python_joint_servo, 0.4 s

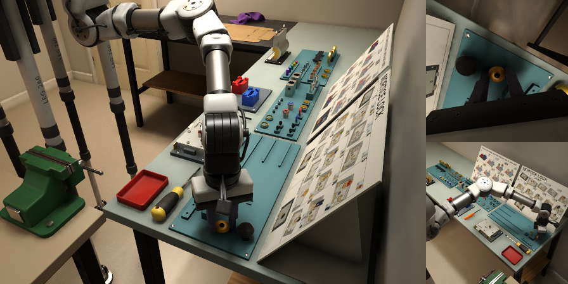R joints -3 100 114 71 72 71 -12, 784 -305 14, 0 0 -100, -78 -62 0, 32. Torso joints 625. Camera 967 -723 529, -36 75 -56, 91 42 -2
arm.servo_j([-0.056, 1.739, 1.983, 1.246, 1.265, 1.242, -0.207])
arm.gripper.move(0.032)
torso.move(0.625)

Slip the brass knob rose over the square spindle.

arm.servo_j([-0.089, 1.815, 1.936, 1.291, 1.224, 1.299, -0.213])
arm.gripper.move(0.023)
